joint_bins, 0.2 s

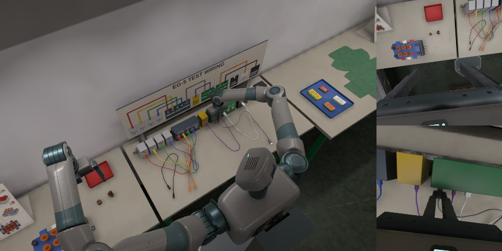R joints 88 38 -108 80 92 -70 43, 685 -289 54, 0 0 -100, -1 -100 0, 16. L joints 0 125 17 91 126 -103 11, 428 551 542, 0 0 -100, 0 -100 0, 128. Torso joints 789. Base. Camera -138 386 1513, 50 -28 -82, -53 -85 -4

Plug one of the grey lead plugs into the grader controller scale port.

128 128 128 128 128 128 127 0 128 128 128 128 128 128 128 255 128 128 128 128
